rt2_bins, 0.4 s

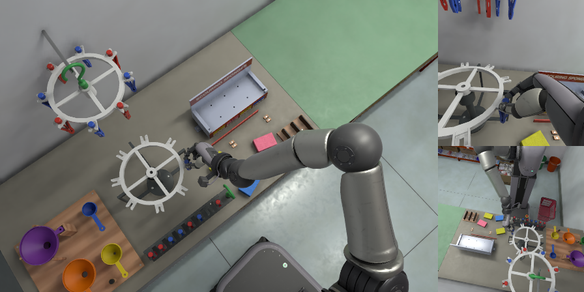R 559 -90 166, 32 57 -76, 87 -49 0, 2, tips 13 29 105, 13 51 106, 6 37 57, -8 35 50. Base. Camera 331 9 1092, 21 -20 -96, -70 -72 0

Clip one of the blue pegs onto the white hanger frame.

0 128 129 124 128 128 128 255 128 128 128 128 128 128 128 128 128 128 128 128 128 128 128
